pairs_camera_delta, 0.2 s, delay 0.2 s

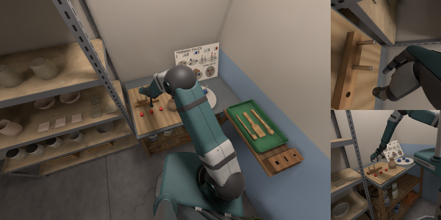R -133 -129 938, 22 -2 97, -93 -32 20, 22, tips 15 21 125, 15 72 125, 7 43 74. Camera 869, 0 -53 -85

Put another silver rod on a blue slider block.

position x=-23 y=+10 z=+7 rotation rx=+0.0 ry=-1.3 rz=-1.3 thumb thumb_x=+0 thumb_y=+0 thumb_z=+0 index index_x=+0 index_y=+1 index_z=+0 middle middle_x=+0 middle_y=+0 middle_z=-1
